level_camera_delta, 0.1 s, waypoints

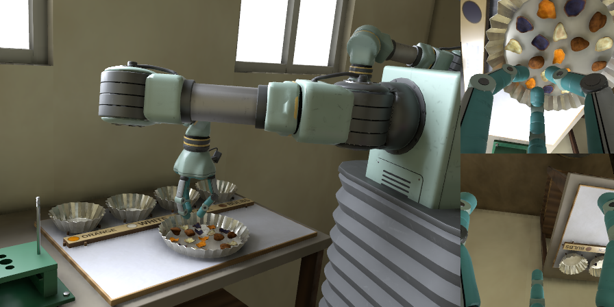R 346 209 1183, 0 100 0, -95 0 -32, 142, tips 0 -82 147, 71 41 147, -71 41 147. L -55 388 982, 0 100 0, 100 0 -3, 23, tips 0 19 147, 17 -10 147, -17 -9 146. Base. Camera 468, 2 24 97, 100 -9 0

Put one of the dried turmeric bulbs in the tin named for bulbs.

R500500500500500500500 L500533499500500500506t500503500i502499500m497498500 B500500500
